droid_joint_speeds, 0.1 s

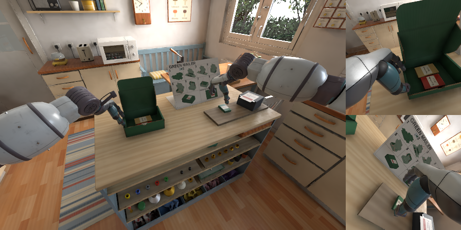R joints 100 71 -74 96 60 -60 17, 788 -520 143, 6 -26 -96, 99 16 1, 101, tips 21 -3 153, 30 119 155, 6 119 155. L joints 92 39 -70 98 50 -64 74, 827 49 89, 0 -38 -92, -99 -10 4, 47, tips 22 -25 153, 31 -93 154, 6 -93 154. Torso joints 461. Base. Head -19 38. Camera 205 -28 553, 75 -26 -61, -33 -95 0

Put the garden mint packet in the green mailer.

[-0.02, -0.04, 0.04, -0.19, -0.21, -0.15, 0.20, 0.15, 0.000, 0.000, 0.000, 0.000, 0.000, 0.000, 0.000, 0.000, 0.000, 0.00, 0.01, 0.00, 0.01, 0.00, 0.00, 0.00, 0.59, 0.000, 0.000, 0.000, 0.000, 0.000, 0.000, 0.000, 0.000, 0.000, 0.000, 0.000, 0.000, 0.00, 0.00, 0.00]
